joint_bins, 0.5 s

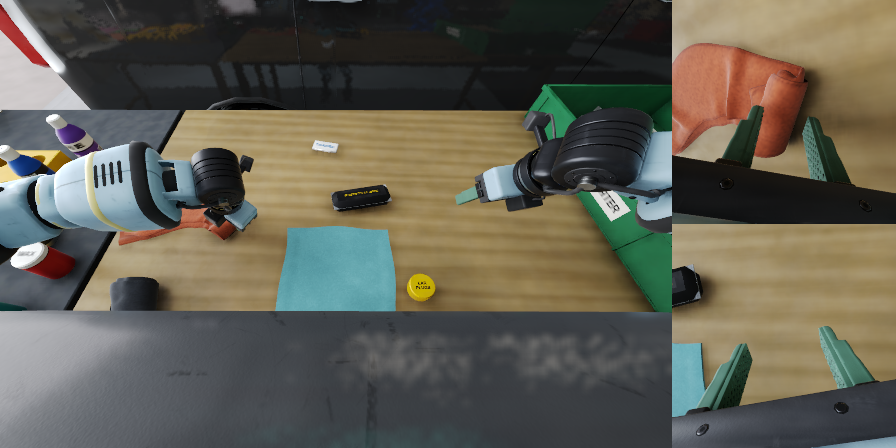R joints 114 69 -97 129 -114 70 54, 468 -287 140, 42 7 -91, 18 -98 1, 65. L joints 95 44 -90 114 -125 96 40, 475 247 42, 23 29 -93, -47 -80 -37, 39. Torso joints 440. Base. Head 0 58. Camera 164 0 518, 53 0 -85, 0 -100 0

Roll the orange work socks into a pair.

128 128 128 128 128 128 128 152 122 132 128 120 127 114 120 82 128 128 128 128 128 128
